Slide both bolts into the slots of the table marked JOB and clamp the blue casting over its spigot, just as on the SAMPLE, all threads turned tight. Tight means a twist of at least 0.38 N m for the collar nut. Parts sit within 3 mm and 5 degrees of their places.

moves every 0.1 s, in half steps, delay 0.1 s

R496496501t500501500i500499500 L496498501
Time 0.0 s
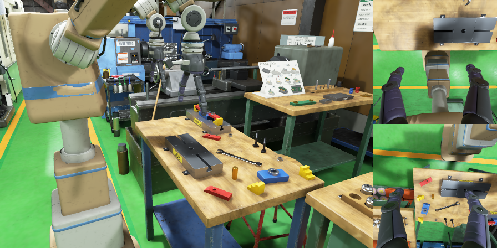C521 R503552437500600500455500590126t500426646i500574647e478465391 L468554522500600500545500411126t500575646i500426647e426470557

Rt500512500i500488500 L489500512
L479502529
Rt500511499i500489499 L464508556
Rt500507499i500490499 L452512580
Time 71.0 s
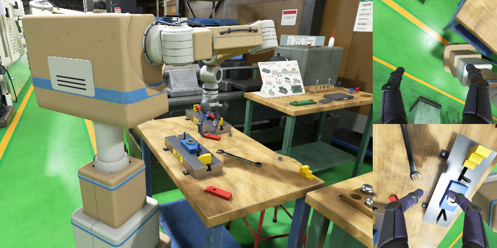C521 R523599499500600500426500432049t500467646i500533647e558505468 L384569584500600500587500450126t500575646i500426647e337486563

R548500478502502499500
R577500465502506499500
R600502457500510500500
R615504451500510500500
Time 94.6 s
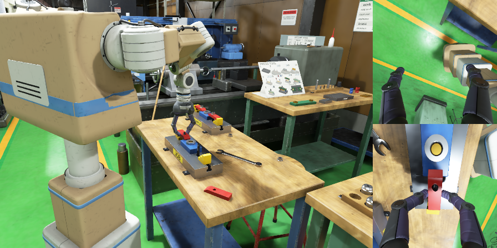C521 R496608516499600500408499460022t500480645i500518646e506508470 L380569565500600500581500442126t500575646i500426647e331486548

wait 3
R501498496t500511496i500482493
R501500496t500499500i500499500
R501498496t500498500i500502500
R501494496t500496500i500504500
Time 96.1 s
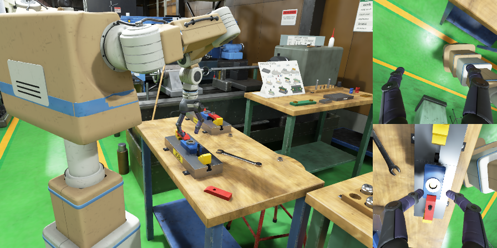C521 R504600494500600501414501449046t500469646i500531647e526497454 L380569565500600500581500442126t500575646i500426647e331486548

R548500370498474501500e577520391
R547498374498476501500e565526386
R547498374498476501500e556528374
R549500372498474499500
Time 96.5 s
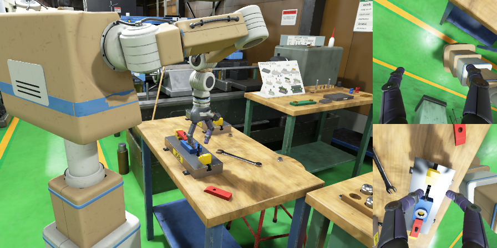C521 R514600468500600501424501435046t500469646i500531647e540499432 L380569565500600500581500442126t500575646i500426647e331486548

R547500372498476499500
R546504377498478501500e514532351
R537532396498480501500
R529562421499482498500e494556414 Le507500502
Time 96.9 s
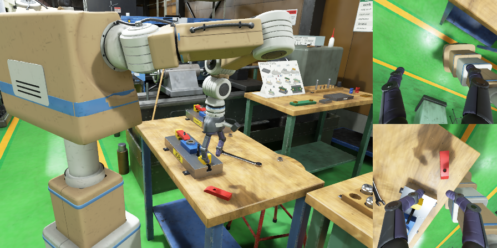C521 R523600443500600501437500422046t500469646i500531647e547504402 L380569565500600500581500442126t500575646i500426647e331486548

R517572456499486498500
R507562481499492498500
R499534498
R498512499
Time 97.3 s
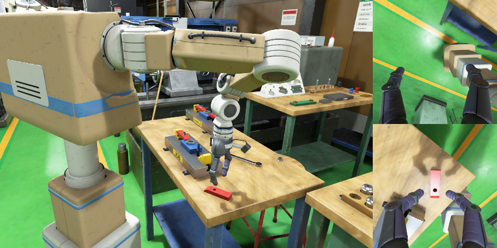C521 R527613432500600500445500417046t500469646i500531647e546513391 L380569565500600500581500442126t500575646i500426647e331486548

hold
hold
hold
hold
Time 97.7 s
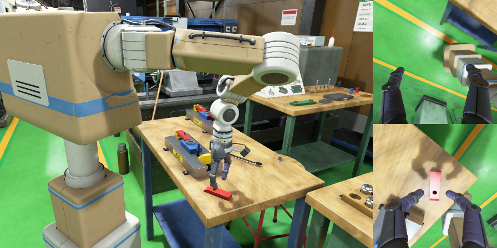C521 R527615432501600500445500417046t500469646i500531647e546514392 L380569565500600500581500442126t500575646i500426647e331486548

hold
hold
R497498503
hold
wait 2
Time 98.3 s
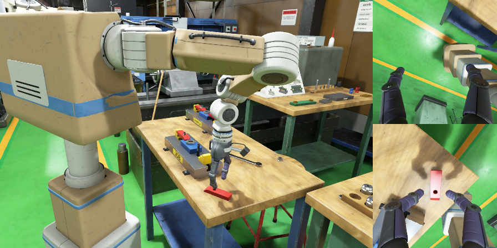C521 R527615433501600500445501417046t500469646i500531647e546514393 L380569565500600500581500442126t500575646i500426647e331486548

R496516499
R494536502e500526515
R496546499e498534515
R498542499
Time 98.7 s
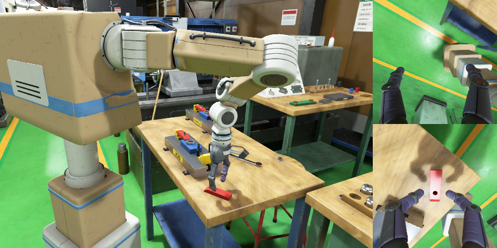C521 R526619433500600500445500417046t500469646i500531647e546517394 L380569565500600500581500442126t500575646i500426647e331486548

R498526499
hold
hold
hold
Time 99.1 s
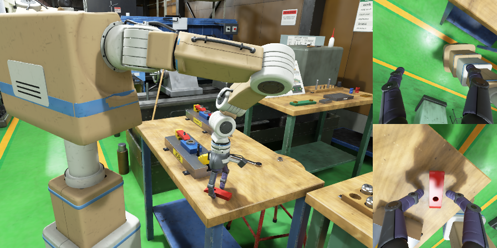C521 R526625433500600500445500417046t500469646i500531647e546520396 L380569565500600500581500442126t500575646i500426647e331486548

hold
hold
R499498496
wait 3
Rt500511500i500488500
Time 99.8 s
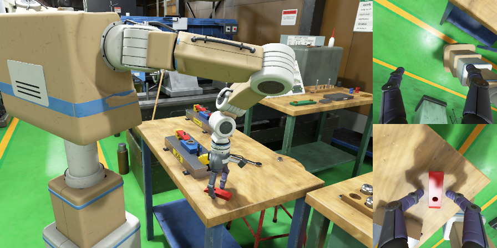C521 R526625433500600500445500417046t500469646i500531647e546520395 L380569565500600500581500442126t500575646i500426647e331486548

hold
Rt500512500i500488500
Rt500503499i500494498
Rt500511496i500482493
